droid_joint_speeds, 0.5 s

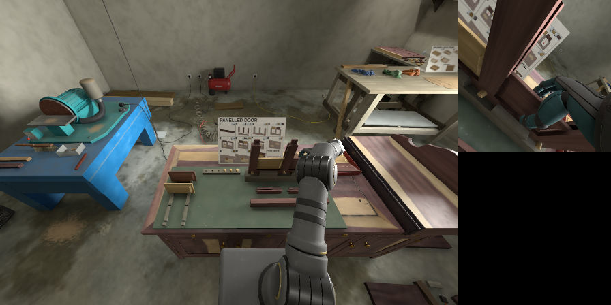R joints 13 58 -32 67 68 49 -69, 593 -238 163, -6 8 -99, 100 4 -5, 39, tips 12 13 105, 20 65 105, 5 65 105. Torso joints 581. Base. Head 0 45. Camera 22 158 806, 71 0 -71, 0 -100 0

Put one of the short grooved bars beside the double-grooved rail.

[-0.14, -0.60, -0.10, 0.69, -0.08, -0.02, -0.17, 0.51, 0.000, 0.000, 0.000, 0.000, 0.000, 0.000, 0.000, 0.000, 0.000, 0.000, 0.000, 0.000, 0.000, 0.00, 0.00]
